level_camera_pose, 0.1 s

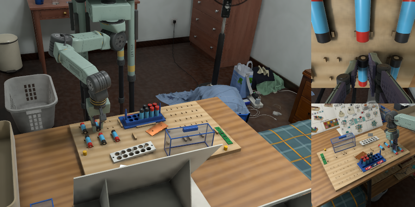R -208 790 1084, -10 97 23, -92 0 -39, 17. Base. Camera 833, 2 53 85, 100 -4 0
R448697521490597523408500461017 B500500500

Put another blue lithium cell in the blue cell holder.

R448696521490597523408500461012
